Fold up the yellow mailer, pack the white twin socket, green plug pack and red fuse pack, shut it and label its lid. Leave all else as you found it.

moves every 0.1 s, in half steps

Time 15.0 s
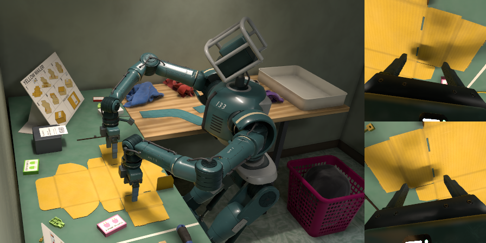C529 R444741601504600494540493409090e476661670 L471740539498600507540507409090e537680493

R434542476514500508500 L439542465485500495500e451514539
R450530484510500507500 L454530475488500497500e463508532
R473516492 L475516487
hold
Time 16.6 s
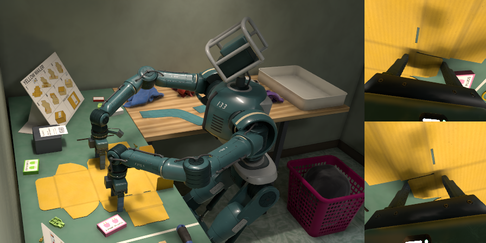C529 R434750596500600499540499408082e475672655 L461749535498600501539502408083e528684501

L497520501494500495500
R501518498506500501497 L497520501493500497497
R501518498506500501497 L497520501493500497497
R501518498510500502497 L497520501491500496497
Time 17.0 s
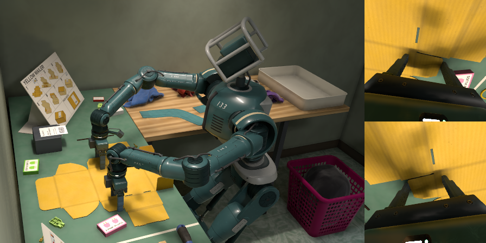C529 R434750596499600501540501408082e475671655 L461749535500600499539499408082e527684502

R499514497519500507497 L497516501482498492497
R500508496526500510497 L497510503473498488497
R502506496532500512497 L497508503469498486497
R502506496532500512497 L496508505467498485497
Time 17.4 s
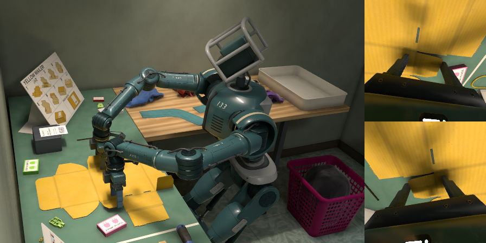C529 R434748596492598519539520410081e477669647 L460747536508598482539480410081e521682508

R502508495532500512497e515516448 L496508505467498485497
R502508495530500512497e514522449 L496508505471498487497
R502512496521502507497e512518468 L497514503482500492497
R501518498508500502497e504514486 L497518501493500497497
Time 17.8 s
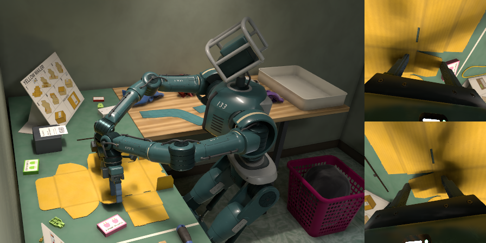C529 R435746595485593534537537415079e479671638 L460745536514593467537464414079e515680516

R500520500503500499497e502508496 L498520499496500498497
R500520500503500499497 L498520499496498498497
R500520500503500499497 L498522499498498499497
R500520500503500499497 L498522499498500499497
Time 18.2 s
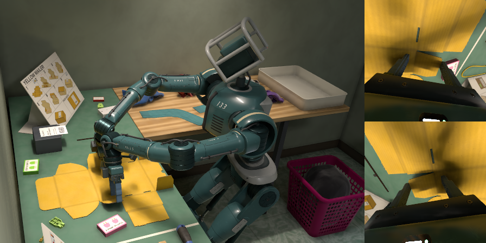C529 R435746595485593533537537415079e479671638 L460745536514593466537464414079e515680517

R500520500503500499497
R500520500503500499497
R498516504495500496508 L500516496505500502510
R495506511482500492500 L503508488521500507507
R493502516471500487463 L507504481530500512464e541496440
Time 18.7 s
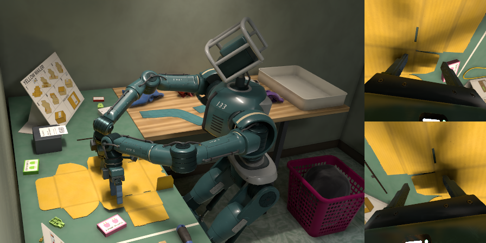C529 R434746597488596527538529412086e478670643 L461745535512596474537471412086e518680512

R491500520469500486500 L508502477531498514500
R492500523466500487500 L510500478533498515500
R491504520465500486500 L509506480535500516500
R492506518465500486500 L507506484533500515500
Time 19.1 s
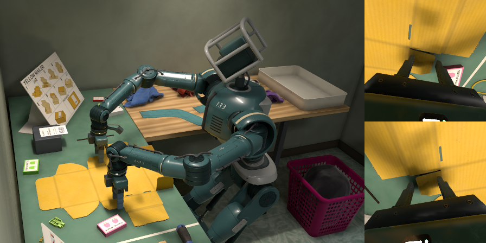C529 R432747601499600502540502408055e474671660 L462746531500600498540498408050e529682499

R493506515465500486500 L507506485534500513500
R495504511465500484500 L505504489535500514500
R497500507467500485500e503522547 L502502495535500516500
R498498504466500487500e502524543 L502500496535500516500
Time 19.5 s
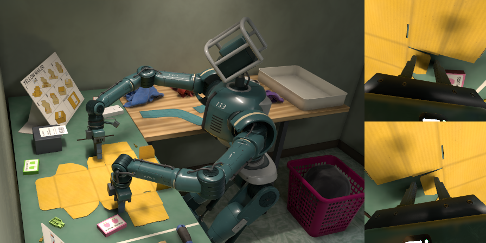C529 R431747603510597476538474411045e474677672 L463746528489596524538526411044e540686491

R500498500465500486500 L503498499535500514500
R500500500465500484500 L500500500535500514500
R501500498467500485500 L498500504534500513500
R504500491475500488500 L496500509525500512500
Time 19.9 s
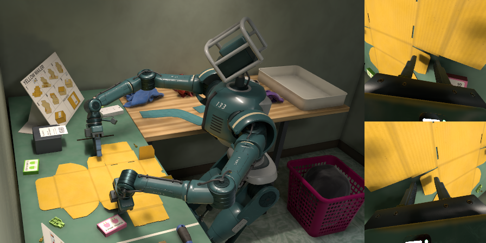C529 R431746603521585452534448422045e475684679 L463745528479585548534553422044e548692487

R507500484 L492502518
R509496480 L491500524
R507486481 L492490523
R505472485e497480497 L492474518e492486503
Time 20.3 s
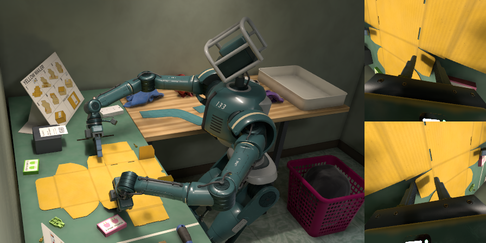C529 R433745600523582448532443424045e475685679 L462744532477582552532557425045e548693488

R509462480e497474497 L491462520e488480503
R513464471e497478492 L489462528e484484506
R517468464e498484486 L486468535e481488509
R517478459498500499500e498490479 L482478540e474490513
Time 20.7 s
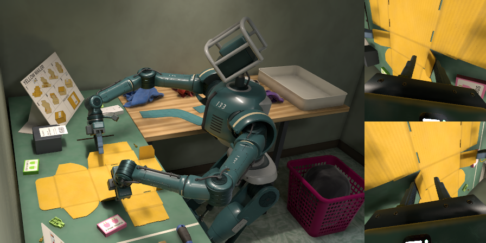C529 R435737594523582448532443424045e474681677 L460736538477582552532557425045e545689489

R519488454e497492477 L478488547
R519502454 L478502547
R520516452 L481514546
R517530457 L483528543
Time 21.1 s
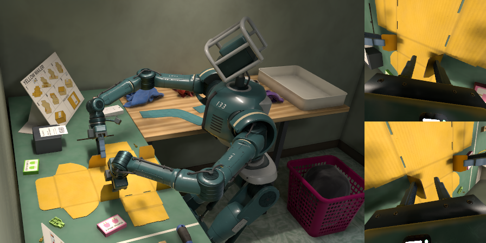C529 R440737584523582448532443425045e474680671 L455736548477582552532557424045e538689493

R514536465 L484538535
R511536476 L489538524
R507534485 L494534513
R502524495 L498524505
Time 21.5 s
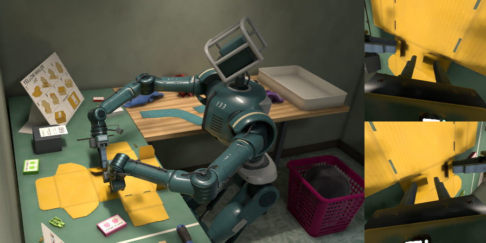C529 R442744578523582447532443425045e474684666 L453743553477582552532557425044e534692496

R499512497 L499512502
R498492504504500502500 L502494496498500499500
R494462513507500503500 L506464487494500495500
R491430529513500506500e499440513 L513432475485500493500e500482496
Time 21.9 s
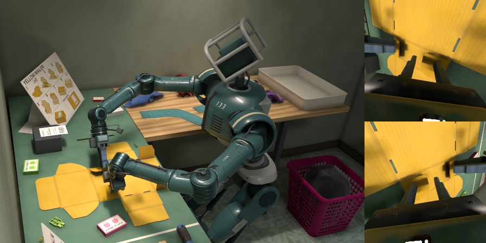C529 R442741579522584450533445423045e473682667 L453741552479584550533555423044e534691496

R492418541522500510500 L523418469479500493500e502440490
R504434554528500511540 L543436465475498488540
R522464572530500512540 L565460464471500487540
R531496582530500512540 L580496464471500487540
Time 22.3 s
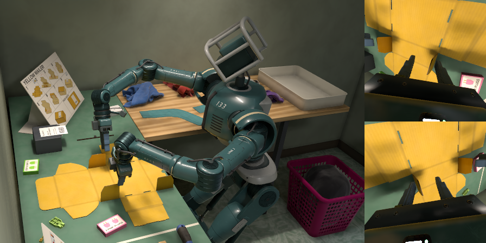C529 R443728591514593467537464414055e475667673 L463727545485593534537537415056e538679493

R524518588527500512540 L582518456471500487540
R515538588525500512539 L575538451475500488538
R505552586523500508500e509494537 L564550446478500490500
R500554581521500507500e508498530 L559556443478500490500e538504480
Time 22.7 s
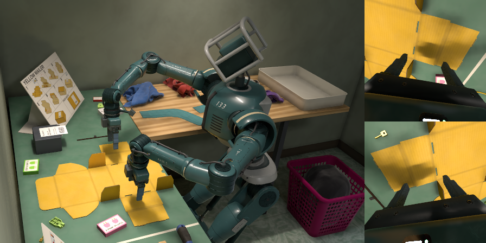C529 R446735610506599485539484409091e477663684 L479734535493599514539516410092e547679487

R499554579521500507500e507502527 L557554443480500491500e536504484
R500546568519500507500 L548544452484502493500e531506486
R499534550513500506500 L538536465487502494500
R498522532509500504500 L523524478491500496500
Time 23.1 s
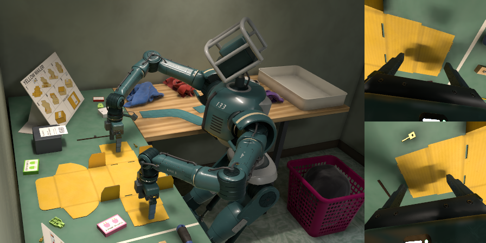C529 R446745625500600498540498408103e478664689 L490744524499600502539502408103e554680484

R500510515 L509510489
hold
hold
R500500500
R502508501 L501508503
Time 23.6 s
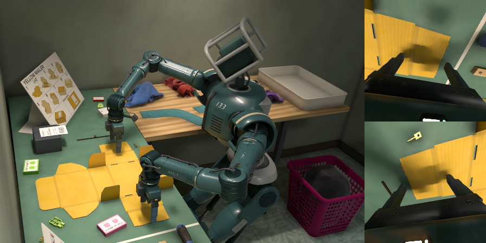C529 R446746627500600500539500408103e479664689 L491746523500600500540500408103e555680484

R503524503498500499500 L503522503
R503532503 L503530503502500501500
R501528503 L502528501
R500520500 L500522500
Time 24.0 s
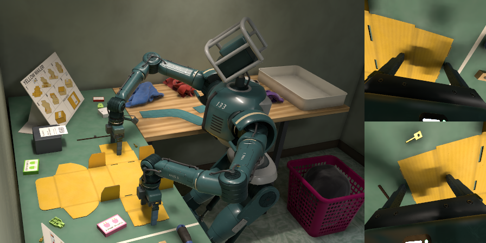C529 R447750628500600499539499408103e478666690 L491749523498600501540502408103e555682483

R501520498
R502520496503500499497 L499520502497500497497
R502518495504500500500 L500520504495500496500
R503518493506500501497 L498518504494500495497
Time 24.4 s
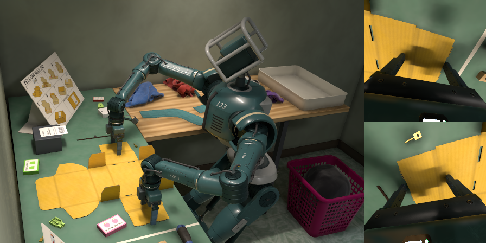C529 R447750627500600498540498408099e478667690 L491749524498600502540503408098e555682484

R502518496506500501497 L499518502494500495497
R502518496506500501500 L499518502494500495497
R500518500508500502497 L500518500494500495500
L500518500492500494497
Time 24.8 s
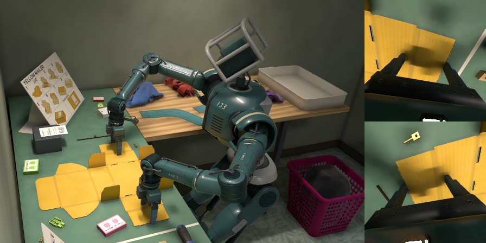C529 R447750627500600499540499408095e478667689 L491749524499600501540501408096e554682484

R500518500508500502497 L500518500492500494497
R500514500515500505497 L499514502486500492497
R501506498528500511497 L499508502473500488497
R502502496537500515497e489474429 L498502504464500483497
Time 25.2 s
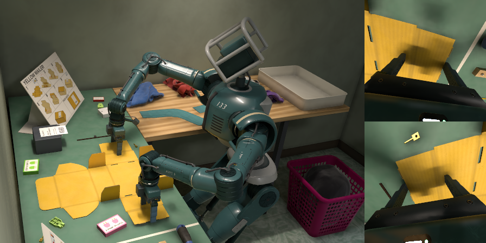C529 R447749627496600508540509409094e477664685 L491748524502600491539491409096e550681486

R502500495539500516497 L498500505463500481497
R502500495539502516497 L498502505463500481497
R503502493537502515497 L497502507462500483497e433490546
R503502493537502515497e494510431 L497502507464500483497e435490551
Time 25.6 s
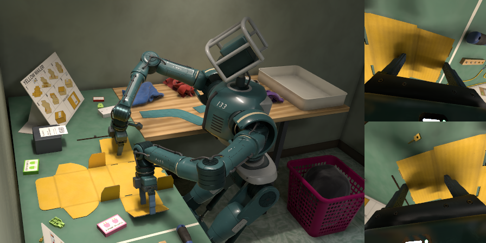C529 R447745626484593534537537415092e476659670 L490744525514593466537463415094e536678494

R503504493537502515497e493528438 L496504509464500483497e435482556
R502508495528502511497 L497506507471500487497e450482547
R501514498515502505497 L498512504484500493497e471492529
R502516501506502501497 L500516500495500496497
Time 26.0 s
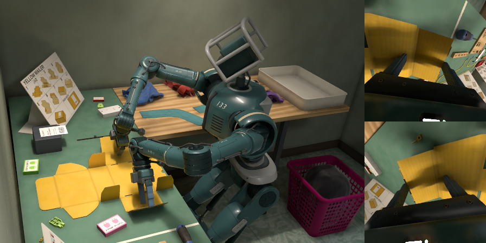C529 R448743624477584550533555423089e476662661 L490742527521583449533445423090e527673502

R501518503504502500497 L501518498
R501518503503500499497 L501518498499500497497
R501518503503500499497
R501520503503502499497 L501518498499500497497
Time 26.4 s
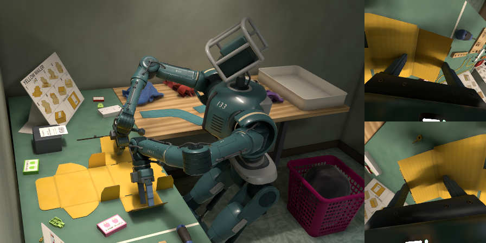C529 R448743624477583550533555423087e476661661 L490742527521583449533445424089e526673502

R501520503503502499497
R499520502503502499497 L501520498499500497497
R501520503503500499497
R501518503499500497515 L502518496503500499514
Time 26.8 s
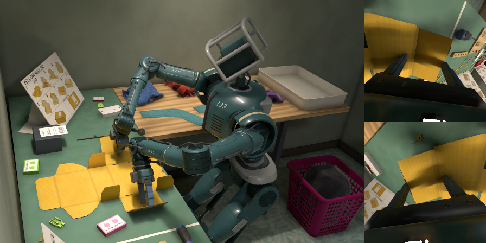C529 R448743624477583551533556424086e476662661 L490742527521583449533444424088e526673502

R497512512486500492500 L505512489515500505500
R493506519474500486472 L507506484528500511468
R495506515467500485500 L507508485534500513500
R494506517466500487500 L508506482534500513500
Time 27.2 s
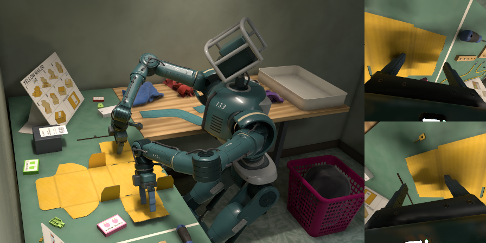C529 R447744627485592535537539415090e476662674 L491743524515592464536461415092e536674494

R492508518465500486500 L508508482535500514500
R492512518465500484500 L507510481535498516500
R492512518465500484500 L508514482535498516500
R493512516465500486500 L507514484535500514500
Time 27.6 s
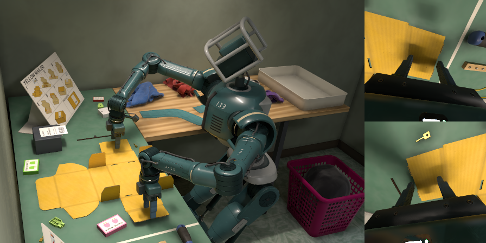C529 R445746631496599509540510409060e478666690 L493745520504599491540490409060e553677484

R494512513466500487500e517524554 L506512487535502514500
R496510509465500484500e518522548 L504508491535500516500
R499502502465500484500 L501504498535500516500
R501498498466500487500 L498500504532500512500
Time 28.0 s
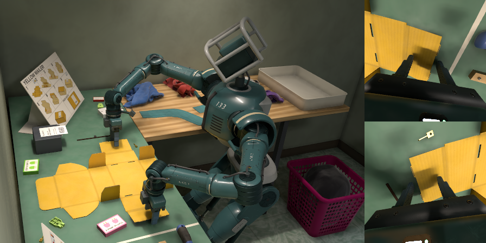C529 R444747633507598483539481410060e482672701 L494746518492598517539519410060e566680480

R504498491474500490500 L496498509526500510500
R507498484482500492500 L493498516518500508500
R508492482491500496500 L493492519509500504500
R508484482 L493484519504500502500
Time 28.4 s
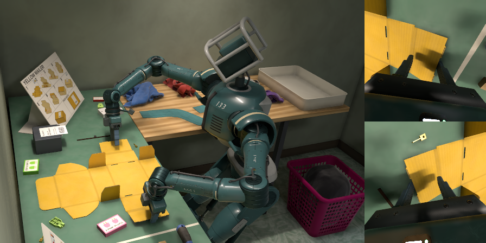C529 R446746630513594469537466414060e484675705 L492745521487594531537534413060e570681480

R512474475 L489474524
R514466465 L485466533e477486503
R519460454496500498500 L479460545502500501500e469484506
R523458445495500498500 L477458555504500502500e465486508
